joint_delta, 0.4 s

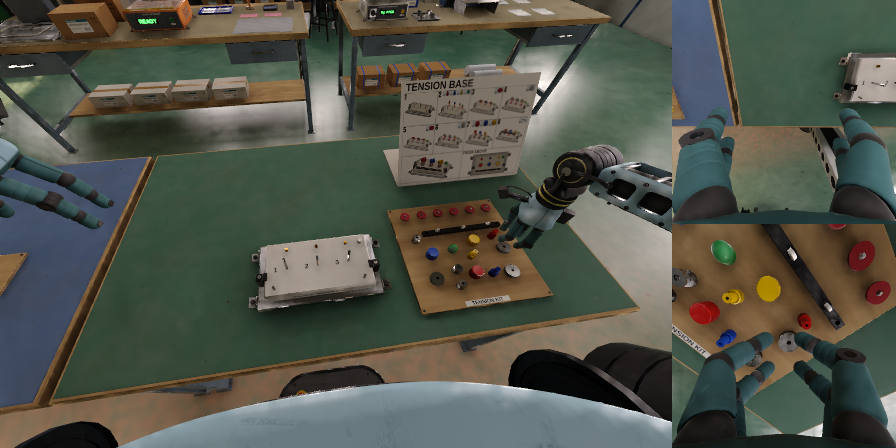R joints 113 90 -128 99 -92 75 -132, 392 -488 66, -1 1 -100, 78 -62 -1, 21, tips 19 -19 131, 19 19 131, -19 19 131, -19 -19 131. L joints 110 80 -82 113 -75 114 -54, 378 361 311, 0 0 -100, 0 -100 0, 112, tips 19 66 131, 19 -66 131, -19 -66 131, -19 66 131. Torso joints 694. Base. Camera 124 -10 576, 58 -8 -81, -13 -99 0

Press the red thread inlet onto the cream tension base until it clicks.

R483442490426535465473499t500501500i500500500m500500500r500500500 L505497504496505508502500 T495 B500500500
